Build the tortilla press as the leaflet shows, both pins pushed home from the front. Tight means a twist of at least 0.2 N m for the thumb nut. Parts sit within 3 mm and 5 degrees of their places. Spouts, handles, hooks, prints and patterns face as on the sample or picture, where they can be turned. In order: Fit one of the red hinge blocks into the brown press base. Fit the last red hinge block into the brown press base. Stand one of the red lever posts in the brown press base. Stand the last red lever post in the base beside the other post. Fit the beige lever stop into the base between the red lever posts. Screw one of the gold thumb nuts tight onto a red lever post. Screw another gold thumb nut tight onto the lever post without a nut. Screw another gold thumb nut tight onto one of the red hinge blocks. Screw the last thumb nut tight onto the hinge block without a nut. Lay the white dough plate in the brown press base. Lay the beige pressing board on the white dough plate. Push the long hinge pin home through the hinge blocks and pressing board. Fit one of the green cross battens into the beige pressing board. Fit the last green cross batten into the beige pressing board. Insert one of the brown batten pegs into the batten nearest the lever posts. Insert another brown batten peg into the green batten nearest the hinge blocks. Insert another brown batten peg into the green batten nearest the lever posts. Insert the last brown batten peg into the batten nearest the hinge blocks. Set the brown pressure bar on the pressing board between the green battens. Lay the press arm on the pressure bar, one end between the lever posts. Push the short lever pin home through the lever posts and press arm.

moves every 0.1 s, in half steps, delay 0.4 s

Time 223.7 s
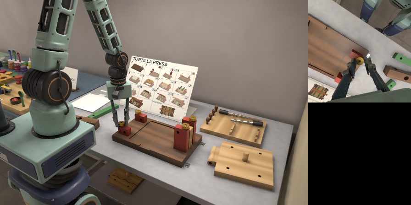C527 R462639483500600500400500505028e436489457

R503500501501602502500
R503500501500602500500
R503500501500604500500
R502500499500602500500e475506520
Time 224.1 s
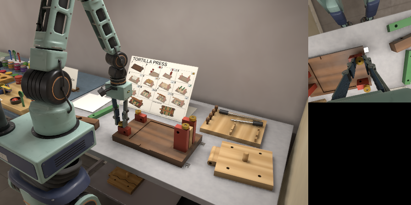C527 R462639483500600500425500566028e433489460

R502500499500600500500
R502500499500602500500
R503500498500602500500
R503500498500600500500
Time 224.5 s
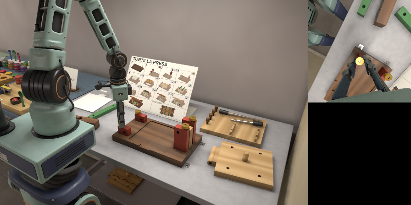C527 R462639483500600500494500600028e428490464

R503500498500604500500
R503500498500602500500
R503500498499602498500e464516529
R501500497499602498500
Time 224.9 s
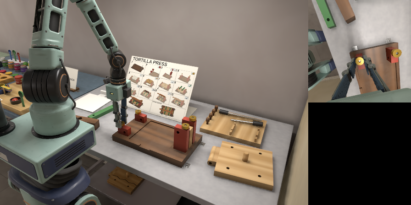C527 R462639483499600500573501569028e423492468

R501500497500604500500
R501500497500602500500
R501500497500594500500
R501500497498560501500
